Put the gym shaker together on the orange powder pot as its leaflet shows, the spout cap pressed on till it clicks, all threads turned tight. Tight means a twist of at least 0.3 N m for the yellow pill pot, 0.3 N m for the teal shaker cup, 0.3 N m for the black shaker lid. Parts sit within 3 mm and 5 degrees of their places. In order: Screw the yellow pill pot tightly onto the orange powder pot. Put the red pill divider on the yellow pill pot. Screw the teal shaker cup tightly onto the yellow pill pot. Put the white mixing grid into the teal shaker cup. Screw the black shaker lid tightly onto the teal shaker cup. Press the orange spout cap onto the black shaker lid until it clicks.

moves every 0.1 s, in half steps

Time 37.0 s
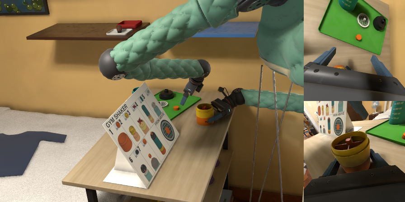C524 R547717666412528462460500592085e691679607 L527695685471585545546471584108e460607576

L406508577490436453500e503494518
L404508577489432457500e510504528
L406508577487430460500e516510541
L404506577484428464500e523512553
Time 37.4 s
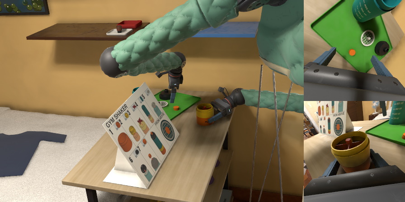C524 R547717666412528462460500592085e691679607 L507697702483595526493472596108e461607581

L404506577481428467500e531512567
L410504572479430472500
L419504564479434479500
L434502542484448484500
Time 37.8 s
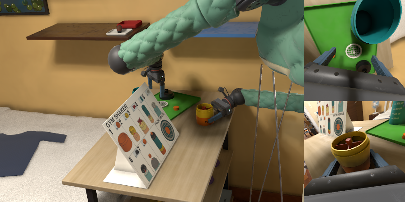C524 R547717666412528462460500592085e691679607 L488699717496600506443492582108e467609594

L452500512488466492500
L467498492493480496500
hold
hold
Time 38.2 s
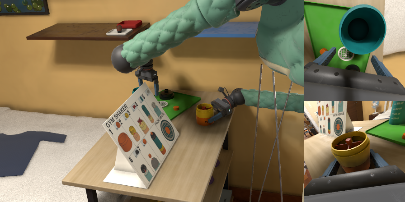C524 R547717666412528462460500592085e692679606 L480700718501600500429501571108e469609596

L504496501
hold
hold
L490500486
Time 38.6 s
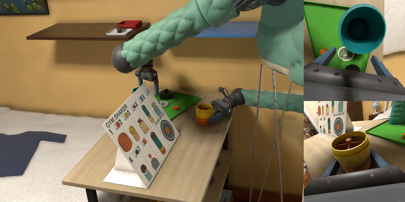C524 R547717665412528462460500592085e691679606 L480700718500600500430500571108e469609597

L476502471
L463506457
L458506453
L461506458e486496477
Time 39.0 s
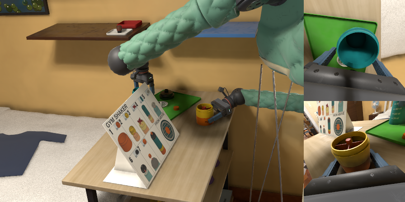C524 R547717665412528462460500592085e692679606 L473702711500600500430500571108e466609590

L470502467
L486500483
L498498493
L503496499
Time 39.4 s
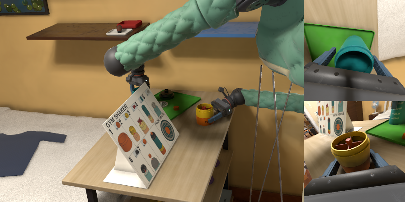C524 R547717665412528462460500592085e692679606 L469702707500600500430500571108e463608586

L503496499499500502460
L503496499499500502460
L503496499500500500460
L503496499500500500460
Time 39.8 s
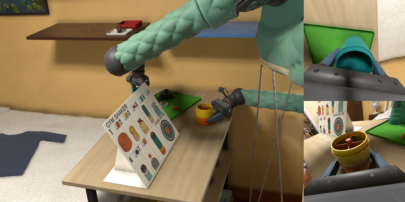C524 R547717665412528462460500592085e692679606 L469702707500600500430500571085e463608586

L503496499500500500490
L503496499500500500490
L502496501500500500490
hold
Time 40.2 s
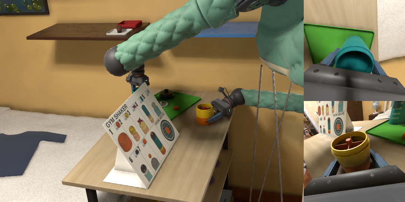C524 R547717665412528462460500592085e692679606 L469702707500600500430500571085e463608586

hold
L503496499
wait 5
L503494499
hold
hold
L503496499
L503492499500498500500
L507476498500496500500
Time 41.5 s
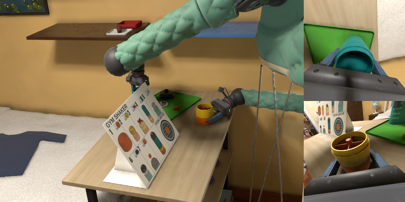C524 R547717665412528462460500592085e692679606 L469702707500600500429500571085e463608586

L513458494502490501500
L530452484502472501500
L548460475500454500500
L560466471498442499500
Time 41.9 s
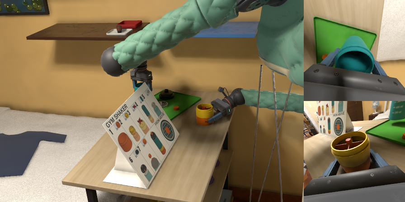C524 R547717665412528462460500592085e692679606 L474694704499600501417499556085e461606582

L567468469498436499500e501510484
L569470467500434500500e502512482
L570468466500432500500e504516480
L568468465500434500500e505518483
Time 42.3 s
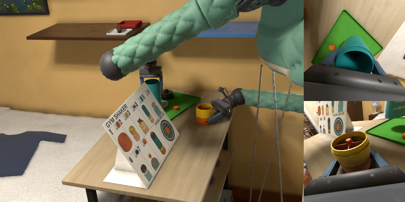C524 R547717665412528462460500592085e692679606 L487689697499600500401499513085e461608576

L569468467500432500500
L569468467500432500500
L572468466501432498500
L569468467501434498500
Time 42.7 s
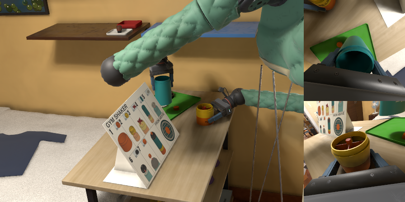C524 R547717665412528462460500592085e692679606 L501682691499600501406500465085e462613571

L570468466500432500500
L567470467500432500500e514524494
L569470467500434500500
L574472465500432500500
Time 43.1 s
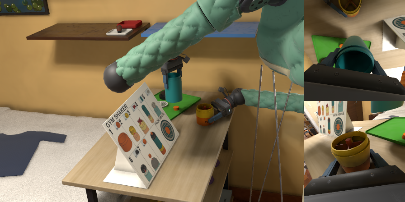C524 R547717665412528462460500592085e691679606 L514677683499600501433500426085e464618568

L579476462500432500500
L592490456500434500500
L602500451500436500500
L602510451500444500500e543556491
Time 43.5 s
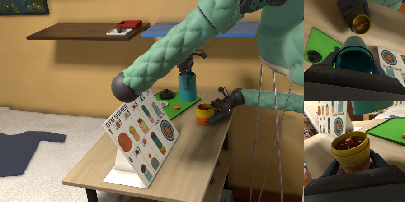C524 R547717665412528462460500592085e691679607 L533674674499600500475500403085e471628565

L592514454500454500500e540550492
L572514464500466500500e533540494
L547508477500478500500e524528497
L527502488500488500500e515514500
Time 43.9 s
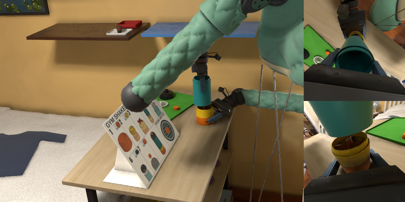C524 R547717665412528462460500592085e691679607 L547677667499600500501500400085e478636563

L517500493500494500500
hold
hold
hold
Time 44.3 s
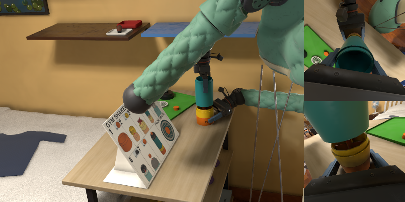C524 R547717665412528462460500592085e691679607 L549678666499600500504500400085e479637563

L503514499
L505530497
L505530497
L504516499500498500500
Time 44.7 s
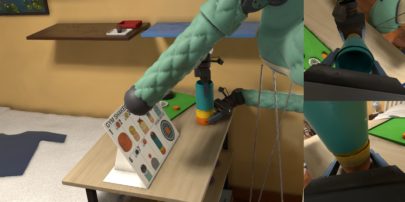C524 R547717665412528462460500592085e691679607 L549683666499600500504500400085e480639562

hold
L503500499500500500500
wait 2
L503492499
L503488499
